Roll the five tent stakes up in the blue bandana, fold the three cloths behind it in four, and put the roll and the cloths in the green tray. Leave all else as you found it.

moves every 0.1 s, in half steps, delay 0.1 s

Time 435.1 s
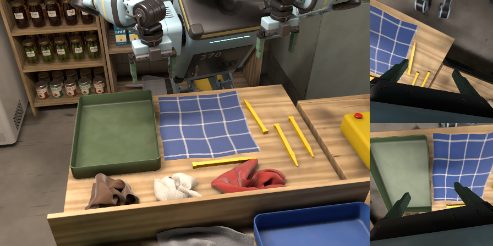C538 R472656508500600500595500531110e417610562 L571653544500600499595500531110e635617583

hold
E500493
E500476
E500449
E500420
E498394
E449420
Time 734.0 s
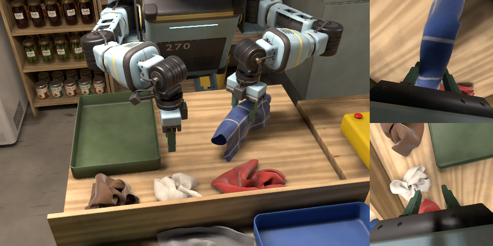C538 R485669447500600500486500599051e434626503 L542679493500600500580500440051e608632534

L524500517502470500500
L522500515502468498500
L522500515500468498500
L522500515500470500500
L522502515500470500500
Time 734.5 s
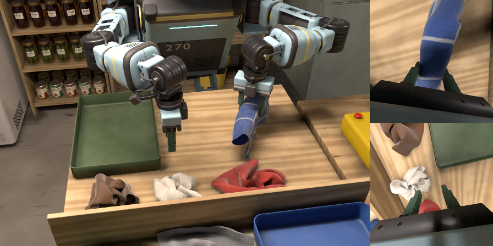C538 R485669447500600500486500599051e434626503 L548679497500600500594500467051e614633538

L524502515500468500500
L524502517500468500500
L522500515500470500500e520492519
L522502515500470500500
L522502513500470500500
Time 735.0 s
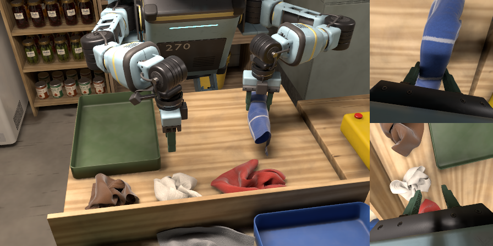C538 R485669447500600500486500599051e434626503 L554680502500600500600500495051e620632544

L527508512500478500500
L527510508500486500500
L529516508502490500500
L531520508500492498500
L537526507
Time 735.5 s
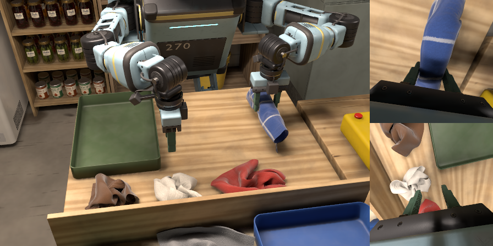C538 R485669447500600500486500599051e434626503 L562683504500600500599500512051e625635549

L544532506500498500500
L548534507
L550536507
L548532507
L544530506
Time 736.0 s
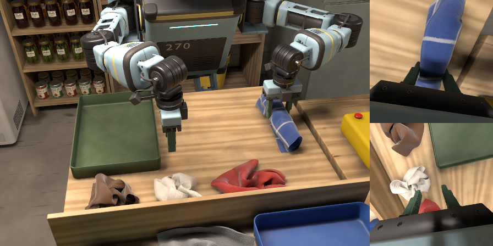C538 R485669447500600500486500599051e434626503 L573691506500600500599500514051e631638557

L536524505
L528520504
L520514503
L512508502
L508506501
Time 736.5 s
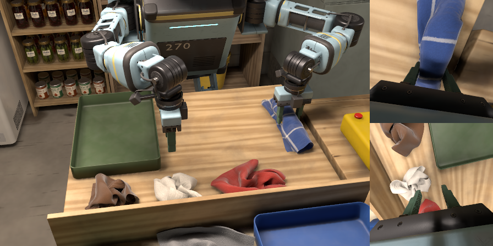C538 R485669447500600500486500599051e434626503 L582698507500600500599500514051e635641564

L508506501
hold
hold
hold
hold
